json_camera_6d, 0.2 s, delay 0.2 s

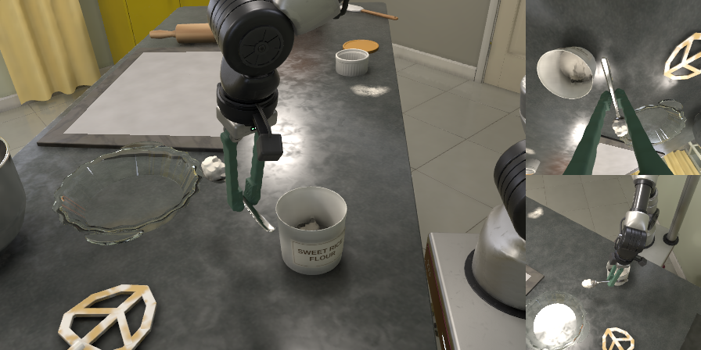R -27 30 659, -5 68 73, -84 36 -40, 7. Camera 520, -7 -82 -57
{"arm": {"position": [-0.027, 0.030, 0.659], "rotation": [0.532, 0.635, -0.559, -0.845, 0.359, -0.396], "gripper": 0.007}}

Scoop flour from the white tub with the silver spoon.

{"arm": {"position": [-0.099, 0.024, 0.701], "rotation": [0.582, 0.583, -0.566, -0.809, 0.351, -0.471], "gripper": 0.000}}
